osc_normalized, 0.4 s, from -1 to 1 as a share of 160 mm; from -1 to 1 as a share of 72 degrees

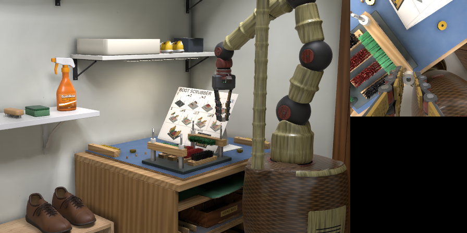R 356 121 205, 0 -1 -100, -20 -98 1, 20. Base. Camera -1406 1107 541, 91 -39 -17, -40 -92 1

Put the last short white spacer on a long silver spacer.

[-0.007, 0.007, 0.004, 0.000, 0.000, 0.000, 0.82, 0.000, 0.000, 0.000]
